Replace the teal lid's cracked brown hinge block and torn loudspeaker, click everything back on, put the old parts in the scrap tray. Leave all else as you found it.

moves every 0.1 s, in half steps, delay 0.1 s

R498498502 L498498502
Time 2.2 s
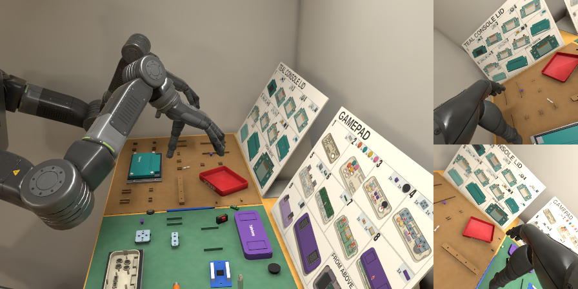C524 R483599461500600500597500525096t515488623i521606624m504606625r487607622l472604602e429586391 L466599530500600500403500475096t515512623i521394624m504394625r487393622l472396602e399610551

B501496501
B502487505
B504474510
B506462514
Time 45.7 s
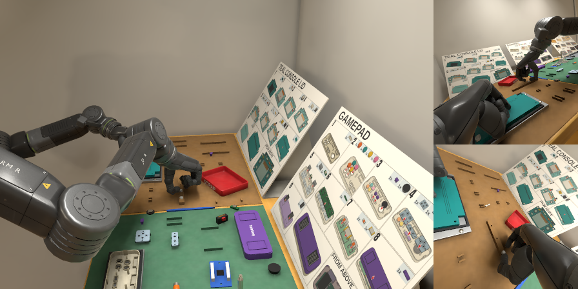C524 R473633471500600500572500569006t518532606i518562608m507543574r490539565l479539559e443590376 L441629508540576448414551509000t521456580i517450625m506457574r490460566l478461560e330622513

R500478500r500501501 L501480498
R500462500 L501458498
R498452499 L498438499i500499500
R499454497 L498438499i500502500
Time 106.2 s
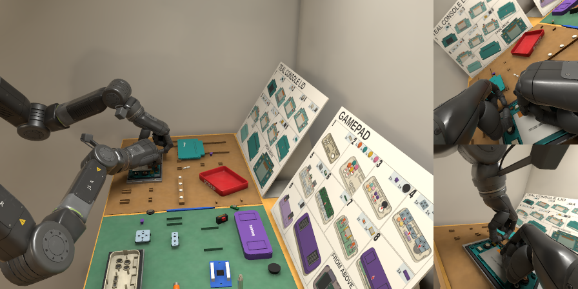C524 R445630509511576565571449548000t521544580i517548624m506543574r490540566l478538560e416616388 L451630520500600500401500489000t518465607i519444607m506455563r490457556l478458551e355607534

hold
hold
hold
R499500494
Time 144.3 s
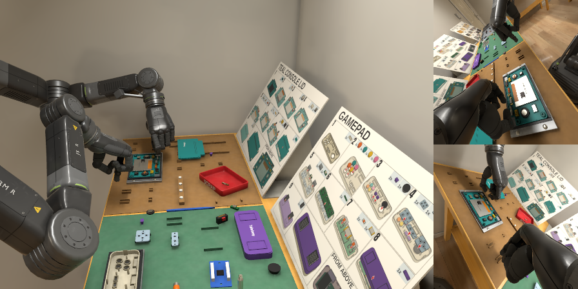C524 R433619465500600500583500556000t521544580i517547624m506543574r490540566l478538560e430606382 L450627519500600500465499594003t518466605i518440606m506457573r490460565l478461559e369591542

L489496491500458500500t499504502i499497502m500500502r500500502l500500501
L489496491500458500500
L488494492500458500500l500500501e461506512
L488498492500458500500t500501501
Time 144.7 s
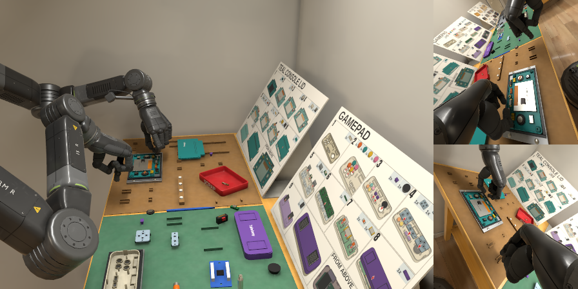C524 R433619465500600500583500556000t521544580i517547624m506543574r490540566l478538560e430606382 L448627518500600500443500582002t518466605i518441607m506456573r490460565l479461559e361594544

L488498492501458498500
L489498491501460498500
L489496491500460500500
L489496491500458500500
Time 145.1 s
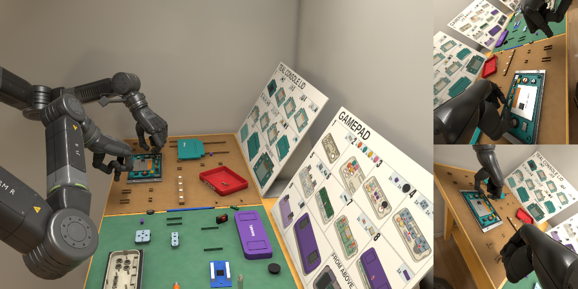C524 R433619465500600500583500556000t521544580i517547624m506543574r490540566l478538560e430606382 L446626517500600500420500560005t517467607i518439608m506457574r490460566l478461559e354595545

L489496491500458500500
L488498492500458500500
L488498492500458500500
L489498491500458500500
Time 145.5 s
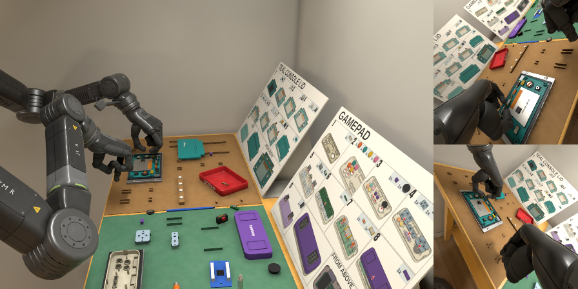C524 R433619465500600500583500556000t521544580i517547624m506543574r490540566l478538560e430606382 L444626516500600500406500535005t517467607i518439608m506457574r490460566l478461559e350598544

L489498491500458500500
L491498492500460500500
L491498492500464500500
L493498493500470500500
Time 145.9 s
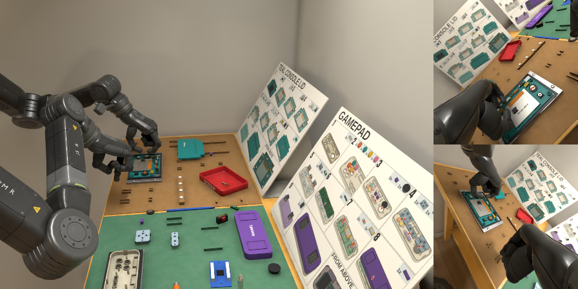C524 R433619465500600500583500556000t521544580i517547624m506543574r490540566l478538560e430606382 L442626514500600500400500507005t517467607i518439608m506457574r490460566l478461559e347601542

L494498494502476501500
L496502495502484501500
L498504496500492500500
L498504499500496500500
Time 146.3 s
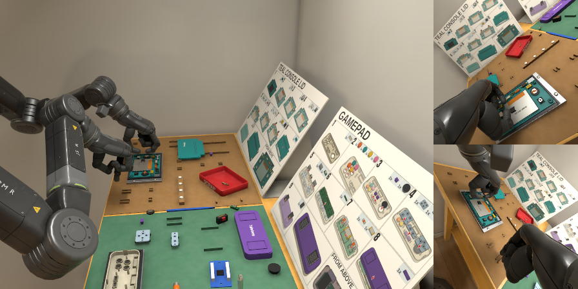C524 R433619465500600500583500556000t521544580i517547624m506543574r490540566l478538560e430606382 L441626513500600500400500490005t517467607i518439608m506457574r490460566l478461559e348604539

hold
hold
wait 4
L501510496500504500500
L499518494500508500500
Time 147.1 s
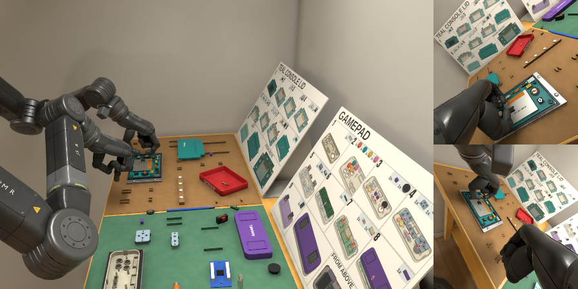C524 R433619465500600500583500556000t521544580i517547624m506543574r490540566l478538560e430606382 L441627514500600500401500488005t517467607i518439608m506457574r490460566l478461559e347604539

L499522494
L498518496
L499512497
L499508497
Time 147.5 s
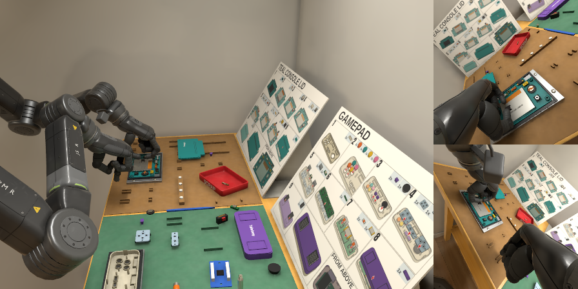C524 R433619465500600500583500556000t521544580i517547624m506543574r490540566l478538560e430606382 L441631513500600500400500492005t517467607i518439608m506457574r490460566l478461559e346605538

hold
hold
hold
Lt500495500i500505500
hold
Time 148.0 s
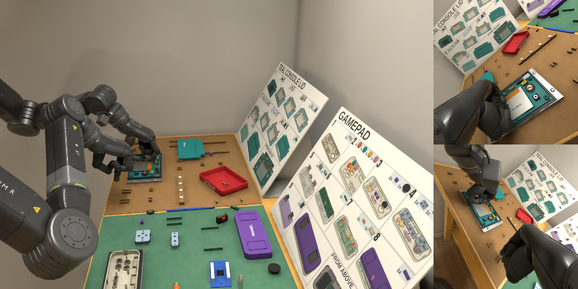C524 R433619465500600500583500556000t521544580i517547624m506543574r490540566l478538560e430606382 L441632513500600500400500492005t517467607i518439608m506457574r490460566l478461559e346605538

Li501505500
Li501505500
Lt500501499i500502499r500500499
Lt501498497i501504497m500500497r500500497l501500498
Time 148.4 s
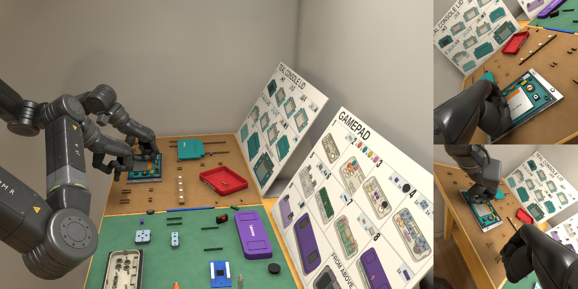C524 R433619465500600500583500556000t521544580i517547624m506543574r490540566l478538560e430606382 L441632513500600500400500492000t517464607i519443609m506457574r490460566l478461559e346605538

Lt501495496i501505496
Li501504497m500500497r500500497l501500497
Lt501493497i501505498m500500497r500500497
Lm500500497r500500497l500500498
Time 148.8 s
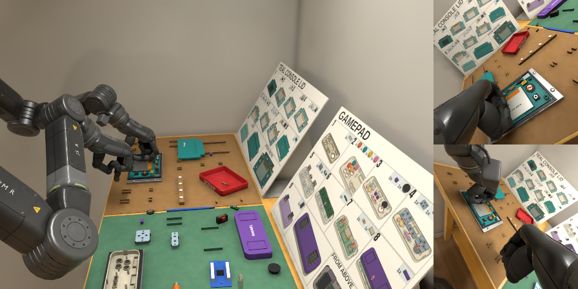C524 R433619465500600500583500556000t521544580i517547624m506543574r490540566l478538560e430606382 L441632513500600500400500492000t518465606i519444607m506457572r490460564l479461558e346605538

Lm500500497r500500497l500500498
Li500506497m500500497r500500497l500500498
hold
L500498500m500500497r500499497l500499498
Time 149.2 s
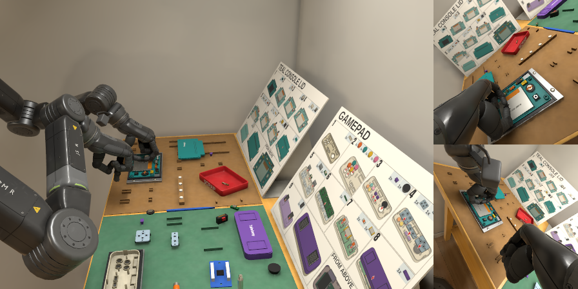C524 R433619465500600500583500556000t521544580i517547624m506543574r490540566l478538560e430606382 L441632513500600500400500492000t518465606i519444608m506457568r490460560l479461555e346605538

L505490503
L512482508502496501500m500500497l500499498
L525482517500492500500
L537488525500490500500m500499498r499499499l500499499
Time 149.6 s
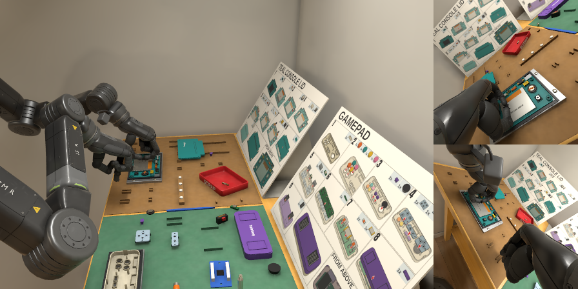C524 R433619465500600500583500556000t521544580i517547624m506543574r490540566l478538560e430606382 L441631513500600500400500492000t518465606i518444608m506457565r490459558l479460553e347605538

L542496528500490500500
L537498525500492500500
L525502517501494498500m500499500r500498499l500499499
L513504509501496498500
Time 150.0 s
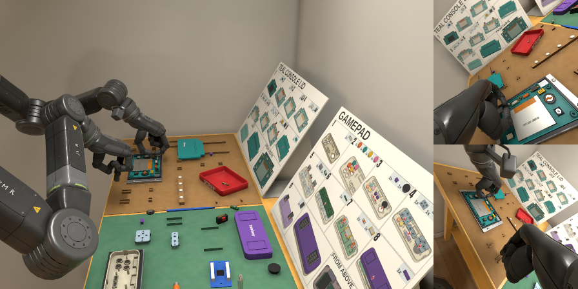C524 R433619465500600500583500556000t521544580i517547624m506543574r490540566l478538560e430606382 L449630519500600500401499485000t518465606i518444608m506456563r490458557l478459552e353604537

hold
L500500500
hold
hold
hold
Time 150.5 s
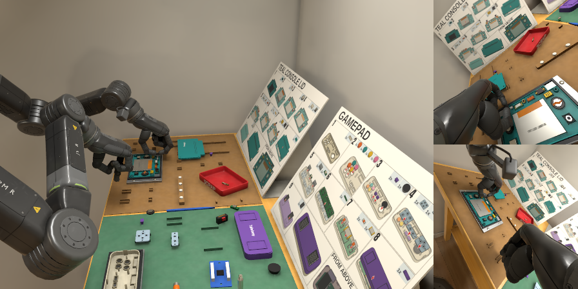C524 R433619465500600500583500556000t521544580i517547624m506543574r490540566l478538560e430606382 L451631520500600500401500483000t518465606i518444608m506455563r490457556l478458551e354604537

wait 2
L498502499
L498506499
L498508499502498501500
L499508497
L499506497500500500500
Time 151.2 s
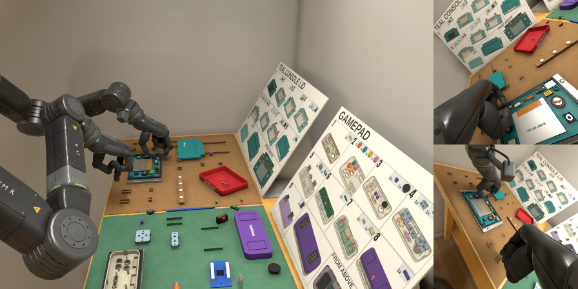C524 R433619465500600500583500556000t521544580i517547624m506543574r490540566l478538560e430606382 L450632521500600500402500482000t518465606i518444608m506455563r490457556l478458551e353604537

hold
L498502499
hold
hold
L498498499
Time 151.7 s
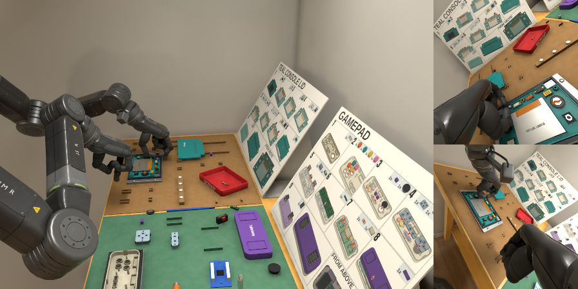C524 R433619465500600500583500556000t521544580i517547624m506543574r490540566l478538560e430606382 L450633520500600500402500483000t518465606i519444608m506455563r490457556l478458551e353605536

L498494499
hold
L498492499
L498498499
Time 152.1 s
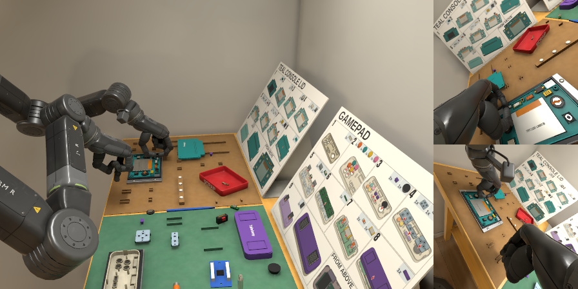C524 R433619465500600500583500556000t521544580i517547624m506543574r490540566l478538560e430606382 L450632521500600500402500483000t518465606i518444608m506455563r490457556l478458551e353605537

L498502499
L499506497
hold
L499502497t499494497i501507496
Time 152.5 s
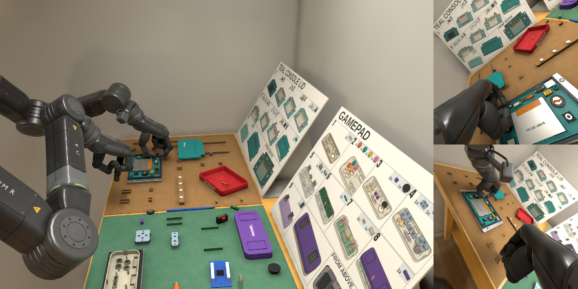C524 R433619465500600500583500556000t521544580i517547624m506543574r490540566l478538560e430606382 L450633521500600500402500482000t518464606i518444608m506455563r490457556l478458551e353605536

hold
hold
L499498497
L498494499
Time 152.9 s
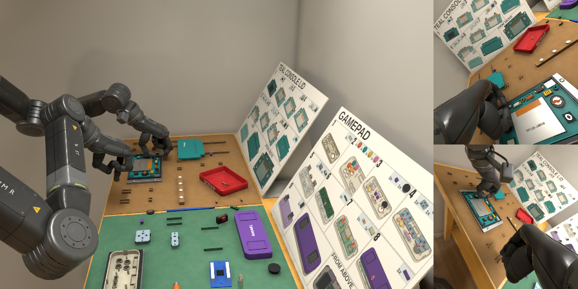C524 R433619465500600500583500556000t521544580i517547624m506543574r490540566l478538560e430606382 L450633521500600500402500482000t518465606i519444608m506455563r490457556l478458551e353605536

L498492499
L500492500
L500498500
L500504500
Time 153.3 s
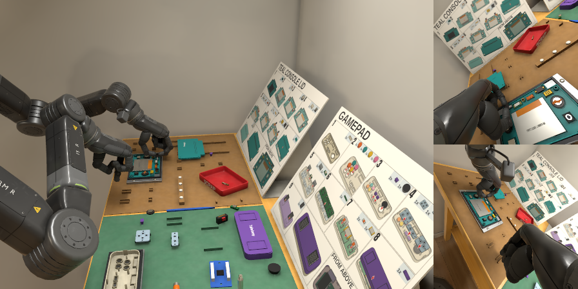C524 R433619465500600500583500556000t521544580i517547624m506543574r490540566l478538560e430606382 L450632521500600500402500483000t517465606i519444608m506455563r490457556l478458551e353604537

hold
L499504497
hold
hold
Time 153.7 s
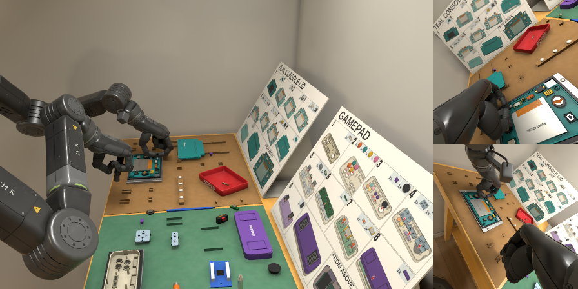C524 R433619465500600500583500556000t521544580i517547624m506543574r490540566l478538560e430606382 L451633521500600500402500483000t517465606i519444608m506455563r490457556l478458551e353605536

hold
L498498499t502492496i502508495
Ll500501501
Lt500497499i500503499l500500501
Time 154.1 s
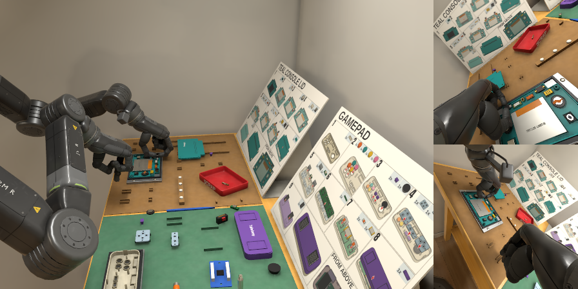C524 R433619465500600500583500556000t521544580i517547624m506543574r490540566l478538560e430606382 L450633521500600500402500482000t517465606i519444608m506455563r490457556l478458551e353605536

Lt499501500i499499500l500499500
Lt499502500i499498500l500499499
hold
hold
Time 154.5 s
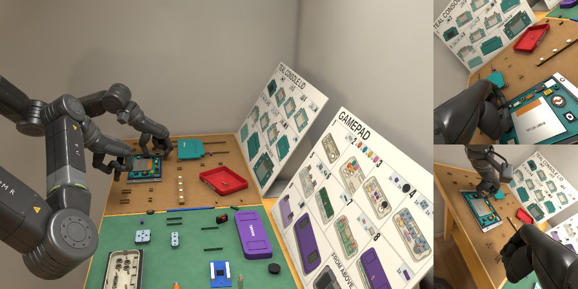C524 R433619465500600500583500556000t521544580i517547624m506543574r490540566l478538560e430606382 L450633521500600500402500483002t517465606i518443608m506455563r490457556l477457551e353605536

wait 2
L499492497
L499490497
L501490498i500499500m500501502r500501502l501501502
Lt501499500m500501506r500502503l500501503
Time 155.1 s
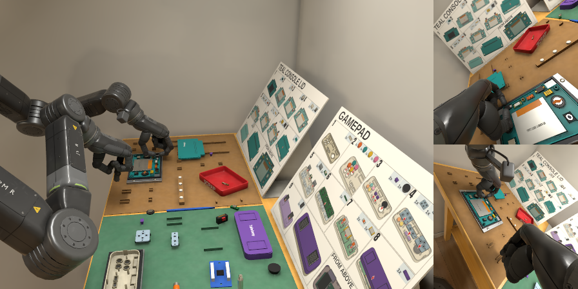C524 R433619465500600500583500556000t521544580i517547624m506543574r490540566l478538560e430606382 L450632521500600500402500483003t516466606i518442608m506455563r490457556l477457550e353605537

Lr500502507l501502504
Lm500500506r500501504l501502505
Lt501495500i501505500m500500507r500501507l501502506
hold
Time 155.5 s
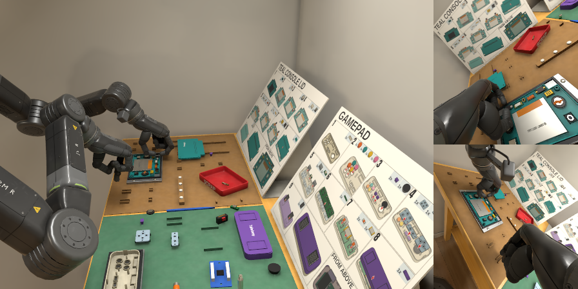C524 R433619465500600500583500556000t521544580i517547624m506543574r490540566l478538560e430606382 L451632521500600500402500483003t517466606i518441608m506456569r490459561l478459555e353604537

Lt500496500i500505500
L499498497i500505500
Lt500499500
Lt500497500
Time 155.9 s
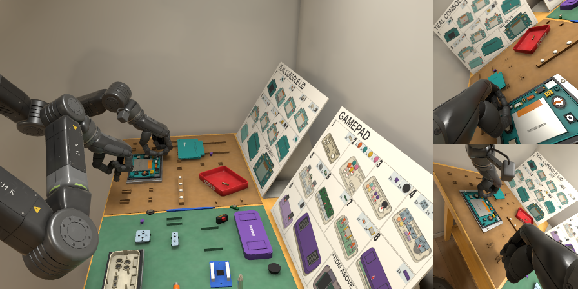C524 R433619465500600500583500556000t521544580i517547624m506543574r490540566l478538560e430606382 L451632521500600500402500483000t518461606i519447608m507456574r490460566l478461559e353604537

L499502497t500496500i500501499
L499508497t500499499i501503498
L498512499t500498498m500500497r500500498l501500498
L498514499t501496497i501506497r500500497
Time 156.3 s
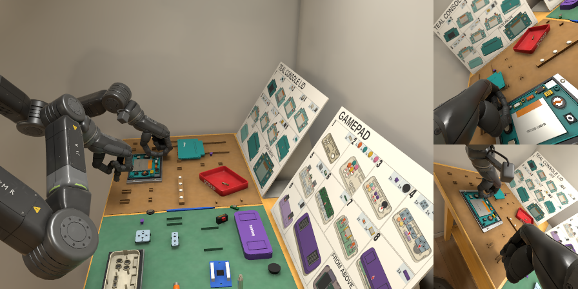C524 R433619465500600500583500556000t521544580i517547624m506543574r490540566l478538560e430606382 L451632521500600500402500483000t517460606i519448608m507456574r490460566l478461559e353605536

L498518499t502490494i502510494m500500497l501500497
L497520498t503485491i503514491m500500497r500500497
L497520498m500500497r500500497l500500498
Lt502485492m500500497l500500498
